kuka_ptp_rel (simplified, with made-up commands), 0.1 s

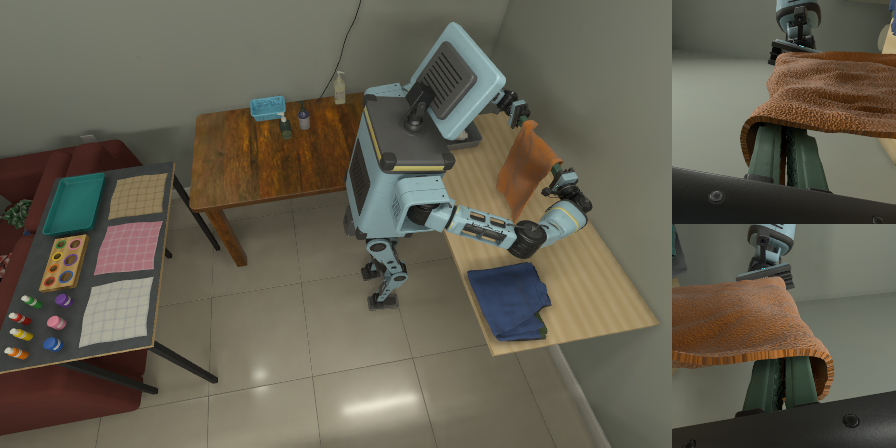R joints 95 33 -97 63 13 61 155, 586 -78 1173, 1 100 9, -15 -9 98, 5. L joints 104 34 -117 61 29 70 148, 585 120 1168, 0 -100 8, 14 -8 -99, 7. Torso joints 505. Base. Camera -341 -901 2207, 5 55 -83, 99 -15 -4

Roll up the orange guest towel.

R: PTP_REL {A1 -0.14, A2 0.03, A3 -0.11, A4 0.01, A5 -0.09, A6 -0.01, A7 -0.02}
R: GRIP(3.0)
L: PTP_REL {A1 -0.26, A2 -0.14, A3 -0.07, A4 -0.26, A5 -0.06, A6 0.34, A7 0.14}
L: GRIP(6.1)
